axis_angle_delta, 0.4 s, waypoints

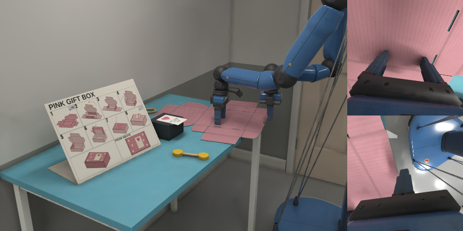R 304 -36 22, -3 0 -100, -100 0 3, 0. L 527 40 15, 0 0 -100, 0 100 0, 80. Base. Camera 95 1749 697, 34 -87 -35, -93 -36 -2

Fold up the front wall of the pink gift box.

right position: 1.2 0.0 -1.2; rotation: 0.05 0.88 -0.47 0.1; gripper: 0.0
left position: 0.0 0.0 -1.8; rotation: 0.13 0.99 0.09 0.2; gripper: 8.0
base: 0.0 0.0 0.0
